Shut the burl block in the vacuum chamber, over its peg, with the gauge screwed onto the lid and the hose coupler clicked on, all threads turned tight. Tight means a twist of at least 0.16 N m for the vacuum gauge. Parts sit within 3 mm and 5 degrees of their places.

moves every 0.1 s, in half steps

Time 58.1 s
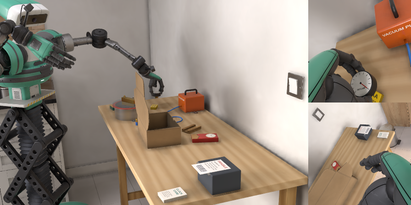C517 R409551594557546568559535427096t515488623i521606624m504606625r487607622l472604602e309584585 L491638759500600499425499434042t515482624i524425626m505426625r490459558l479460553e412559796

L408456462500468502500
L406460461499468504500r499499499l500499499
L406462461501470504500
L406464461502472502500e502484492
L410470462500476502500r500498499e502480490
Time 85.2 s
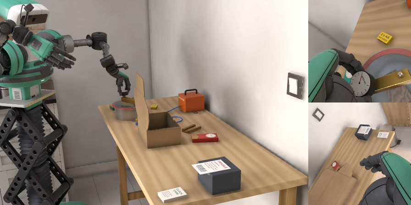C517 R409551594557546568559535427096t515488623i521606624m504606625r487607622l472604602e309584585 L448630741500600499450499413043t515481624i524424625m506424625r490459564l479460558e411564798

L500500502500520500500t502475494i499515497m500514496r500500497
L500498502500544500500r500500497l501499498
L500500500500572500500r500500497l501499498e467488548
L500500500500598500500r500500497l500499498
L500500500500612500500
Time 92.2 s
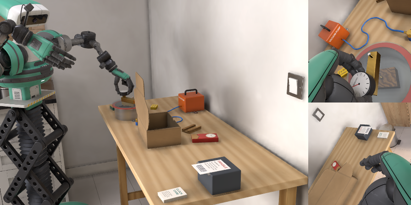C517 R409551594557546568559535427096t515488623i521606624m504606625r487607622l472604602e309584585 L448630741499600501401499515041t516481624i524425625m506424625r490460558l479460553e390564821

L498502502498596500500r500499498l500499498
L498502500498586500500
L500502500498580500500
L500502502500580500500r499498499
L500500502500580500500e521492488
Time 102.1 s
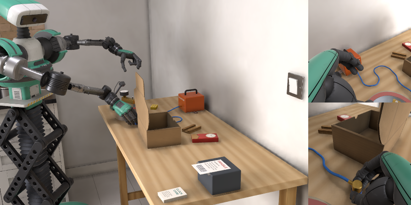C517 R467656697553583516548487413013t515531624i521559625m503558625r488554622l473555610e385590645 L460599754517582445402520500059t515490624i523416625m506416625r490460566l479461559e361568833

R446474494500478500500t502519494i500487496
R446450505500464502500t502522493i500486495m501493498
R457424521500452502500t502524491i499484494m500492496
R475410538500444502500t503525490
R493408550498440502500
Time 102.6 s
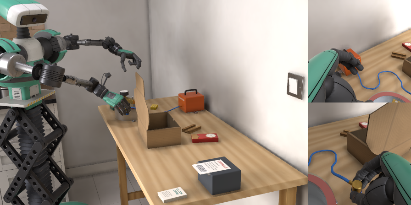C517 R455641701543584533575487435012t515531624i520559626m503558625r488552622l473555610e384577627 L460598753517582445402520500059t515490624i523416625m506416625r490460566l479461559e361568833

R508410559498438502500
R517416565500438500500
R526428571500442500500t502524491i500483493
R529446574500450500500e513474527
R526476567500462500500
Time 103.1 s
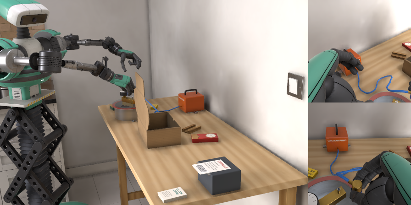C517 R458622717522585548597487479012t516532624i521559626m503558625r488552622l473554610e385564627 L460599753517582445402520500059t515490624i523416625m506416625r490460566l479461559e361568833

R520506551500474500500
R513524534500484498500
R506530518502492498500
R503520507502496500500
hold
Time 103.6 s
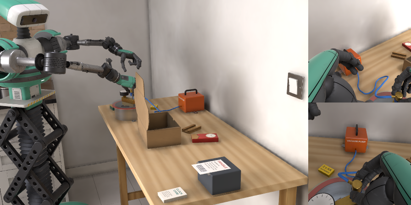C517 R462626728513585552599487497012t516531624i521559626m503558625r488552622l473554610e387566634 L460599754517582445402520500059t515490624i523416625m506416625r490460566l479461559e361569833

R500500500
hold
hold
R502502498506500499500
R505506497512500501500
R505510497
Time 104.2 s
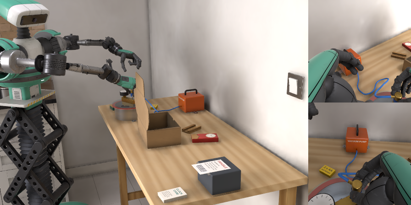C517 R462627728513583554599487497012t516531624i521559626m503558625r488552622l473554610e387569633 L460599754517582445402520500059t515490624i523416625m506416625r490460566l479461559e361569833

R502512498504500501500
R500510500
hold
Rt500524491i499483493m501493498
hold
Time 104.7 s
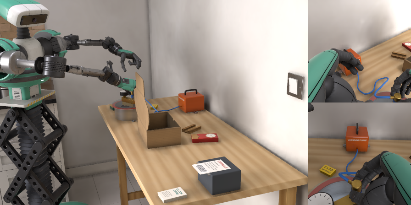C517 R463629728512582557599488496012t516531624i521559626m503558625r488552622l473554610e387570633 L460599754517582445402520500059t515490624i523416625m506416625r490460566l479461559e361569833

R500500500t500528489i498481492m501492497
R500508500t501531487i498479491m501491496
R500520502t501532486
R498528500
R497532497m501490495
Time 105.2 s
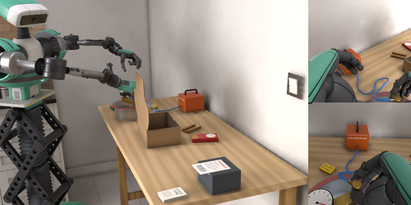C517 R462631728512581557599488496010t515532624i526556625m504558625r488552622l473554610e387572633 L460598753517582445402520500059t515490624i523416625m506416625r490460566l479461559e361569833

R495542497t504534485i494481492m501488495r500498500l500497500
R495550497
R497550497
R500538498r501494497
R504522501
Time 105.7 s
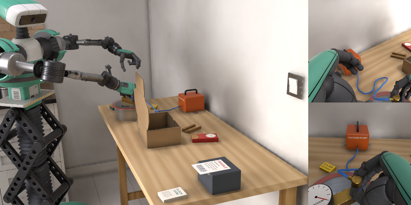C517 R461633727514581558599486497009t518536623i526559626m504561626r487551622l473552610e386575632 L459598753517582445402521500059t515490624i523416625m506416625r490460566l479461559e361569833

R507506504
R507496504
R508488502
R506488501t502532485i494478490m501485494
hold
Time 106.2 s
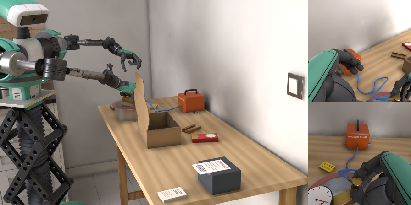C517 R462632728512582556599488497009t516534624i525557626m503560626r488548621l473552610e387573633 L460599754517582445402520500059t515490624i523416625m506416625r490460566l479461559e361569833

hold
Rt503534485m502485494l500499500
hold
Rt503530487i493482492m502487494r500503501l499501500
Rt501515495i494492496m502497497r499511502l499506500
Rt500497500i495508499m501508499r499519502l499515500
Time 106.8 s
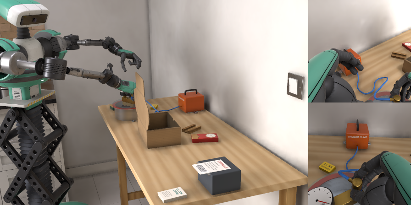C517 R462632728512582556599488497010t515534624i523558626m502560627r488549620l472552610e387572633 L460598754517582445402520500059t515490624i523416625m506416625r490460566l479461559e361569833

Rt500490500i498513499m501511499r499520501l499517500
Rt500488500i498513499m501510499l500512500
Rt500490500r500508500l501509499
Rt500496501i500502500m500501500
Rt500500501
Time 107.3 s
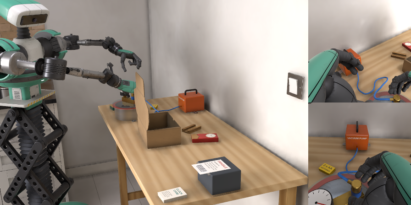C517 R463631727512582557599488496036t515521624i521572625m504571625r487570621l472571609e387572633 L460599753517582445402520500059t515490624i523416625m506416625r490460566l479461559e361569833

R500490502t500502500m500499500
R500470502i500499500
R496446499
R491428494e497444485
R476418489t500494500i500506500m500506500r500507500l500507500
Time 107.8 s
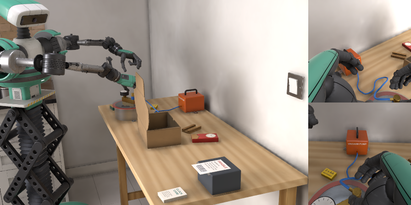C517 R462623728512581557599488496032t515523624i521570625m504570625r487570621l472572609e387565631 L460599754517582445402520500059t515490624i523416625m506416625r490460566l479461559e361569833

R456420478t500489500i500511500m500512500r500512500l501509500
R441428471
R433438467i500506500m500506500l500505500
R438456472l499504500
R454480478
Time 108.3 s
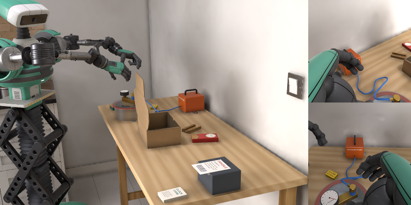C517 R447603720513581557599487496054t515513624i521581625m504582625r487582621l473583609e380554618 L460598753517582445402520500059t515490624i523416625m506416625r490460566l479461559e361569833

R472496488
R489500496
hold
hold
hold
